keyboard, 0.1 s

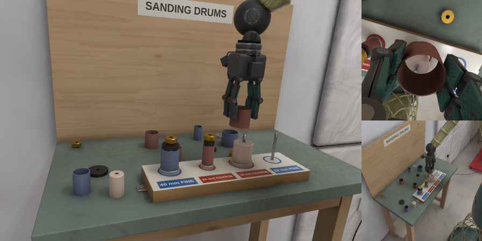R 168 155 678, 0 100 0, 94 0 33, 51. Camera 1180, 1 27 96, 100 -5 0

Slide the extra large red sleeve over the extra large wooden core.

> d2 s5 x3
